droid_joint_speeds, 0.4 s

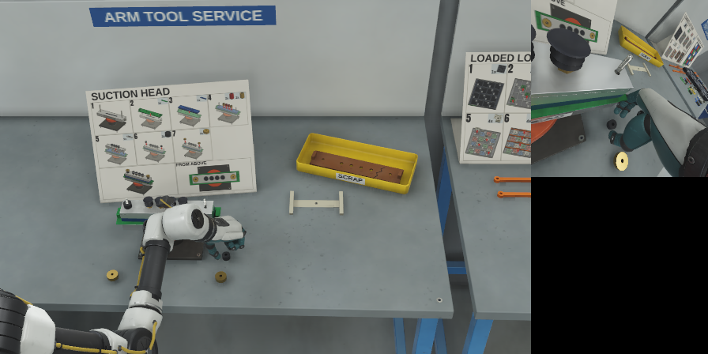R joints 19 25 82 -1 -74 43, 512 -477 33, 0 0 -100, 70 -72 0, 34, tips 15 23 124, 24 71 125, 7 72 125, -10 40 66, -22 39 59. Torso joints 404. Base. Camera -596 -686 1379, 71 6 -70, 4 -100 -5

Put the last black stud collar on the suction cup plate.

[-0.01, -0.04, -0.11, -0.05, 0.11, 0.03, 0.65, 0.000, 0.000, 0.000, 0.000, 0.000, 0.000, 0.000, 0.000, 0.000, 0.000, 0.000, 0.000, 0.000, 0.000, 0.000, 0.000, 0.000, 0.000, 0.000]
